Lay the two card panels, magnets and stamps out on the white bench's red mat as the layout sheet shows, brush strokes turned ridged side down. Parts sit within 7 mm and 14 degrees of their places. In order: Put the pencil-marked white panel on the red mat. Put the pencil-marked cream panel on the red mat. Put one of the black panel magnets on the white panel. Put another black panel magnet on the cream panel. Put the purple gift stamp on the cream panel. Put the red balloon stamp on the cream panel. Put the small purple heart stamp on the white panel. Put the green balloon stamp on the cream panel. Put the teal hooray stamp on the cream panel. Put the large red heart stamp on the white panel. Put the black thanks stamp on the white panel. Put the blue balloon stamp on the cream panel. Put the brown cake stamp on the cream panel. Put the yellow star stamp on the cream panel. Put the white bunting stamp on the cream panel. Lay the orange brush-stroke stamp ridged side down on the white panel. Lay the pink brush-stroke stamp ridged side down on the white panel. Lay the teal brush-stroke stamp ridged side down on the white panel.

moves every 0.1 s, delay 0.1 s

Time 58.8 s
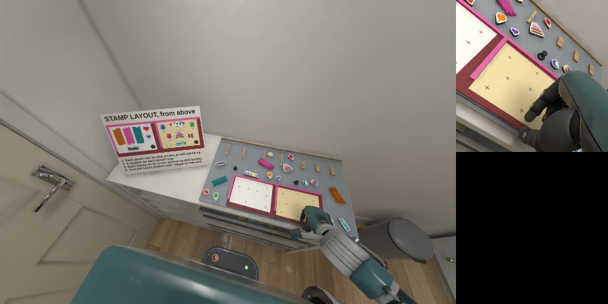C554 R572657281499600501526499597000t515535625i516558625m506544574r490540566l479539559e609589188 E514554

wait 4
R499500501
hold
hold
hold
R500509499
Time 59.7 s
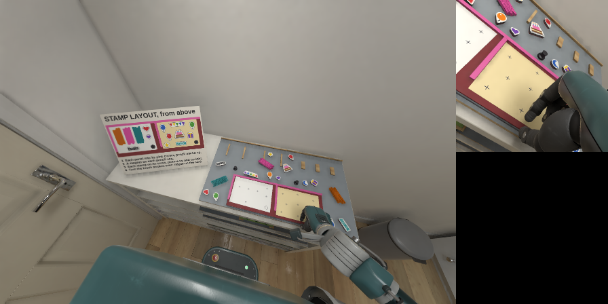C554 R572657281500600501525499597000t515535625i516558625m506544574r490540566l479539559e609589188 E514554

R500516499499501499500
R500516499
R499511500
R499507500
R499505500
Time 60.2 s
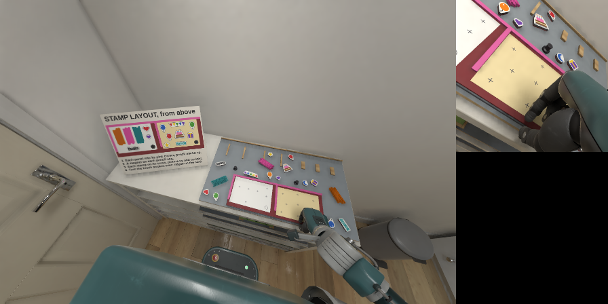C554 R572664281500600500526500596000t515535625i516558625m506544574r490540566l479539559e606593187 E514554

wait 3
R499501500
R499502500
R499503500i500501501
Ri500502501
hold
hold
R499502502i499503501
